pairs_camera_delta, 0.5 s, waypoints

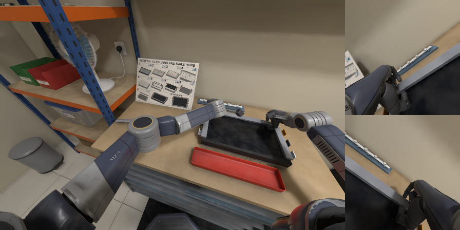R 523 51 636, 7 58 81, 31 -78 54, 12, tips 17 29 106, 17 66 108, 7 45 63, -10 43 56, -22 41 51. L 252 -14 699, 11 50 86, -31 84 -45, 16, tips 18 -26 106, 16 -72 109, 6 -43 74, -10 -40 66, -21 -39 60. Base. Camera 513, 0 -73 -68

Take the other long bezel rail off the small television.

R: position x=+0 y=-1 z=+2 rotation rx=+0.7 ry=+0.3 rz=-0.1 grip=-12 thumb thumb_x=+2 thumb_y=+21 thumb_z=-10 index index_x=+4 index_y=-19 index_z=-14 middle middle_x=+0 middle_y=-1 middle_z=+1 ring ring_x=+0 ring_y=+0 ring_z=-1 little little_x=+1 little_y=+0 little_z=+0 | L: position x=+0 y=+0 z=+3 rotation rx=-0.1 ry=-0.1 rz=+0.0 grip=+9 thumb thumb_x=-2 thumb_y=+8 thumb_z=+0 index index_x=+1 index_y=-1 index_z=-1 middle middle_x=+0 middle_y=+0 middle_z=+0 ring ring_x=+0 ring_y=+0 ring_z=+0 little little_x=+0 little_y=+0 little_z=+0 | base forward=+0 left=+0 turn_left=+0.0
